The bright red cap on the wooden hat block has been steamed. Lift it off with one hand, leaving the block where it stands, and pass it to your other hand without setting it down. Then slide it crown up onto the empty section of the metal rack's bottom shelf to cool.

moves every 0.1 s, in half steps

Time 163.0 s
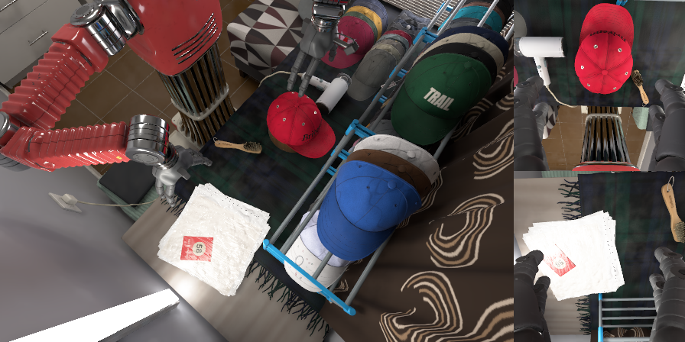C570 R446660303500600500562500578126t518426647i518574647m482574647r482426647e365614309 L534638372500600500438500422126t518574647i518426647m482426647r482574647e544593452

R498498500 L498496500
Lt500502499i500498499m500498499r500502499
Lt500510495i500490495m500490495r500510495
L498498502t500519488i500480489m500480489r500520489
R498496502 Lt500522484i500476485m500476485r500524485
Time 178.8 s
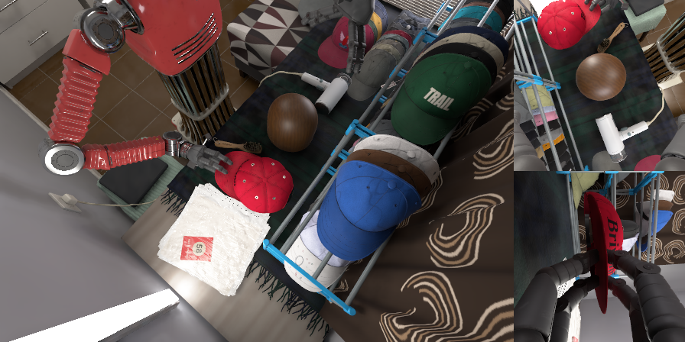C570 R468701324588492454493400504000t519495645i518506646m482506647r482495646e358657320 L544632384458586470451506587126t519601627i518398629m482399630r482602629e553598480

R484516483504508507500e499492496
R492504493
R498498498
hold
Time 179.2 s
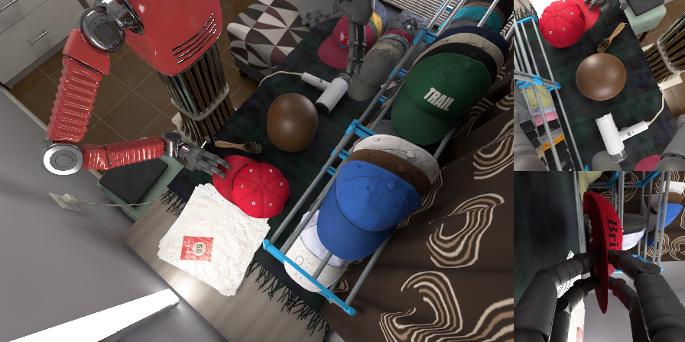C570 R466703322587495452496400503000t519495645i518506646m482506647r482495646e357656320 L544632384458586470451506587126t519601627i518398629m482399630r482602629e553598480

hold
hold
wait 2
R500496502i500458465m500461470r500538472
hold
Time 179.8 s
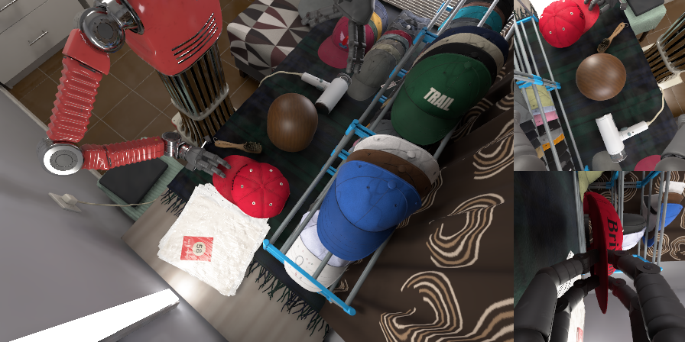C570 R466703322587495452496400503000t519495645i518506646m482506647r482495646e357656320 L544632384458586470451506587126t519601627i518398629m482399630r482602629e553598480

hold
R502496500
R514502489502502500500
R530506477
R548506465500504502500
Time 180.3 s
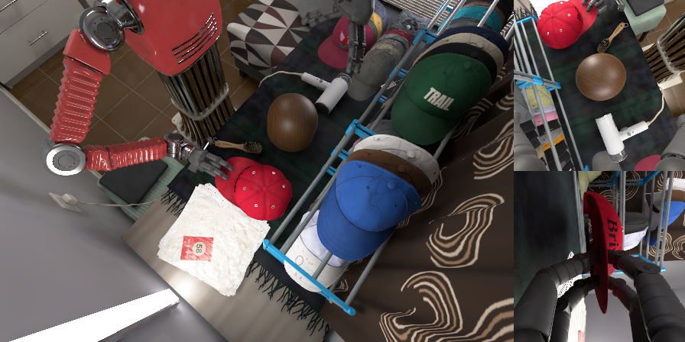C570 R470704320587495451496400502000t519495645i518506646m482506647r482495646e359657320 L544632384458586470451506587126t519601627i518398629m482399630r482602629e553598480

R563504458500506502500
R572500456500508500500
R570498456500508500500i500458464r500537473e554524495
R572496456500508500500e558520494
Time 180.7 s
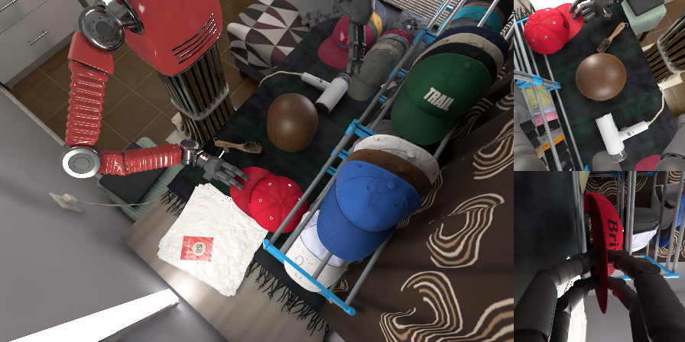C570 R484705311584496447496400502000t519495645i518506646m482506647r482495646e369662319 L544632384458586470451506587126t519601627i518398629m482399630r482602629e553598480

R570496456500508500500
R569496459500508500500
R567496459500508500500 L498498502
R565496460500506500500
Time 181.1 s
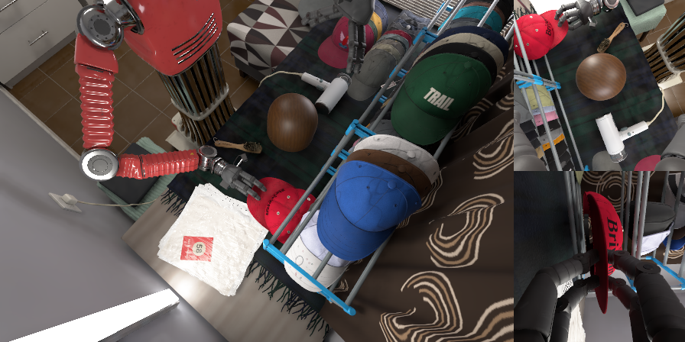C570 R498704301581496442497400502000t519495645i518506646m482506647r482495646e381667319 L544632384458586470451506587126t519601627i518398629m482399630r482602629e553598481

R563496462500506500500e559510500
R563496460500506500500
R558498465502506502500
R540506475506504509500i500457463
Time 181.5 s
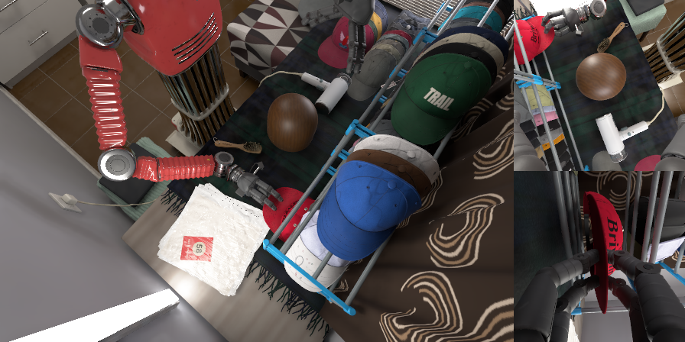C570 R511705293579497438497400502000t519495645i518506646m482506647r482495646e392669319 L544632384458586470451506587126t519601627i518398629m482399630r482602629e553598481

R522514487512502516500
R507524494517500521500
R503528497522500526500t500521487i500465474m500469479r500530481
R502524498522500528500t500508496i500487493m500488494r500511495
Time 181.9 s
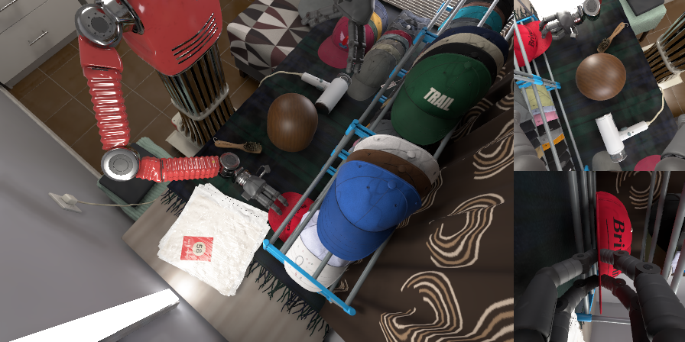C570 R515710291577514438511401491000t519494645i518505646m482506646r482494646e395667318 L544632384458586470451506587126t519601627i518398629m482399630r482602629e553598481

R502518500523500530500t500501500i500500501m500500501r500501500e510464479
R502510500522500528500t500501499i500501500m500501500r500501499e514460479
R500506500519500523500t500501499i500501500m500501500r500501499e513464483
R498504500514500516500t500501499i500501500m500501500r500500499
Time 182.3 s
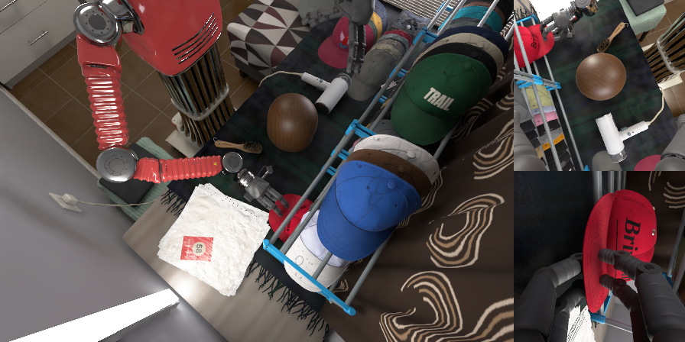C570 R515714290573538442529407476000t519492646i518507646m482507647r482492647e397660314 L544632384458586470451506587126t519601627i518398629m482399630r482602629e553598481

R498502500508500510500t500499499i500504500m500503500r500498499
R500498500506500507500t500493499i500510500m500510500r500492499
Rt500487500i500513500m500515499r500488499
Rt500485501i500513500m500514499r500487500
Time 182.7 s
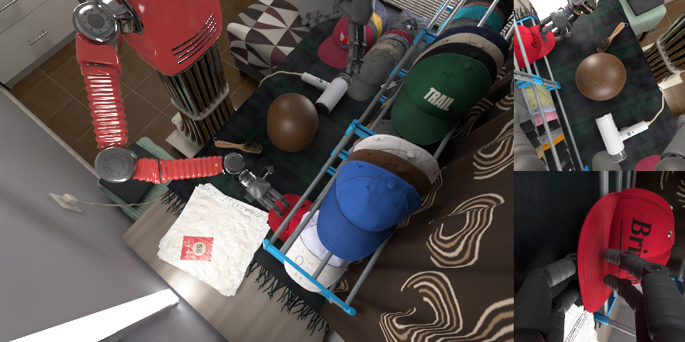C570 R515715290570544444534410472009t519487645i518512646m482513647r482488646e398658314 L544632384458586470451506587126t519601627i518398629m482399630r482602629e553598481

Ri500510501m500510500r500490501
Rt500496501m500505501
hold
Ri500501500
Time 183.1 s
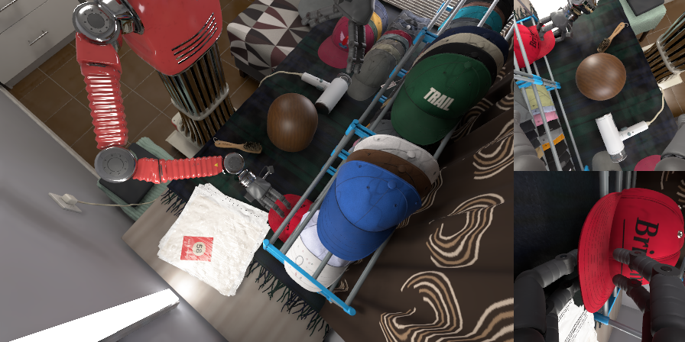C570 R515715290570544444534410472033t519475646i518524647m482525647r482476647e398658314 L544632384458586470451506587126t519601627i518398629m482399630r482602629e553598481

Rr500499500
hold
R497498503
R486496511
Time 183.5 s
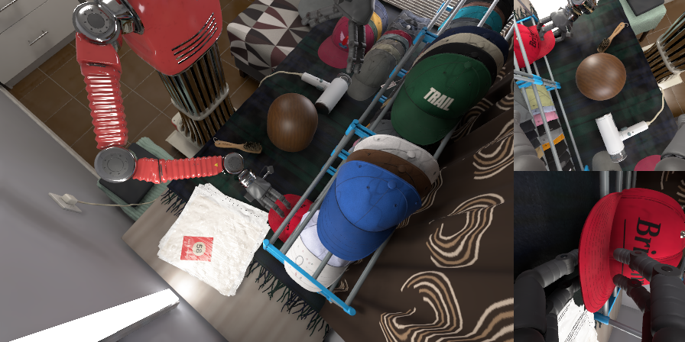C570 R515715291570544444534410472033t519475646i518524647m482525647r482476647e398658314 L544632384458586470451506587126t519601627i518398629m482399630r482602629e553598481

R472496522
R463496528
R458494532
R458478533
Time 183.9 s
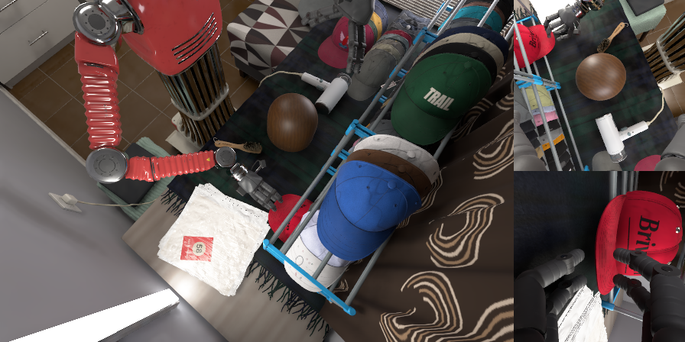C570 R508715296570544444534410472033t519475646i518524647m482525647r482476647e392658313 L544632384458586470451506587126t519601627i518398629m482399630r482602629e553598481

R456460534t500498500i500502500m500501500r500498500
R456438534t500495500i500505500m500505500r500495500e461468488
R458424533t500492500i500509500m500508500r500492500e462460486
R464428530t500490500i500511500m500511500r500490500
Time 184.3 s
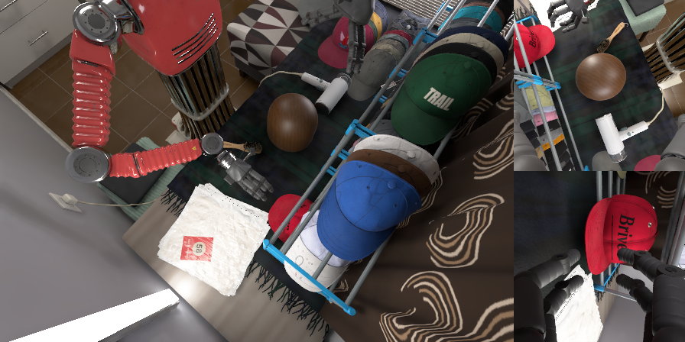C570 R499702304570544444534410472046t519469647i518531647m482531647r482470647e384652311 L544632384458586470451506587126t519601627i518398629m482399630r482602629e553598480

R471440525t500492500r500491500
R477454517i500505500
R486468511
R493484506
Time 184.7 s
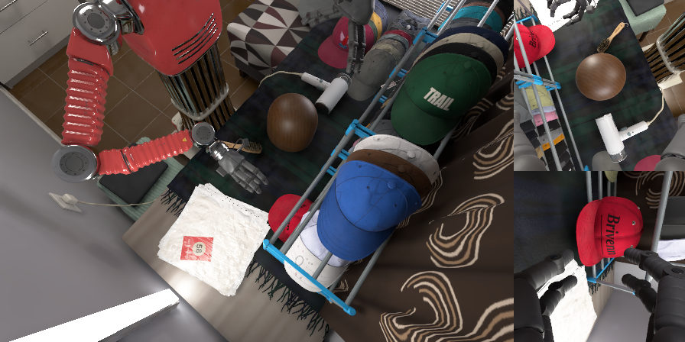C570 R495694307570544444534410472058t519463647i518537647m482537647r482463647e379648310 L544632384458586470451506587126t519601627i518398629m482399630r482602629e553598480

hold
hold
hold
Rm500501500
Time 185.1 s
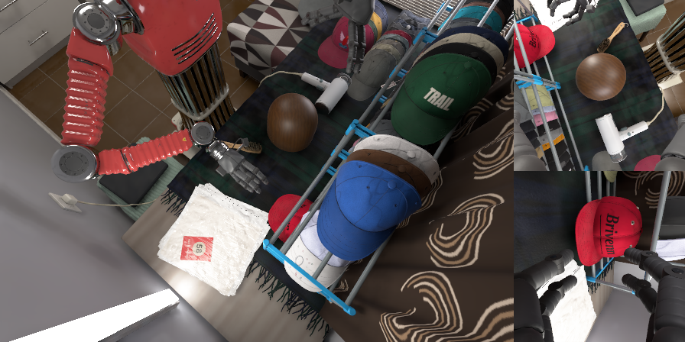C570 R495694307570544444534410472058t519463647i518537647m482537647r482462647e379648310 L544632384458586470451506587126t519601627i518398629m482399630r482602629e553598481

hold
hold
hold
hold
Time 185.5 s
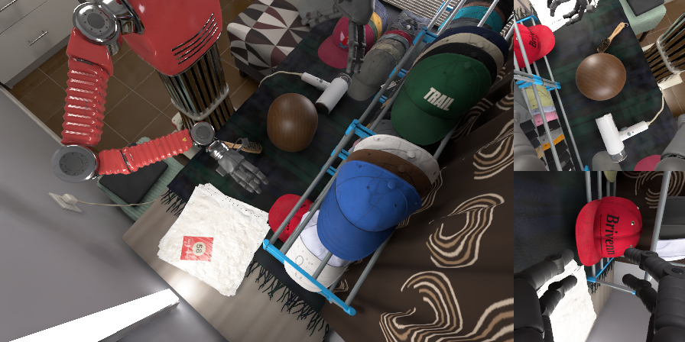C570 R495694307570544444534410472059t519463647i518537647m482537647r482462647e379648310 L544632384458586470451506587126t519601627i518398629m482399630r482602629e553598481

done
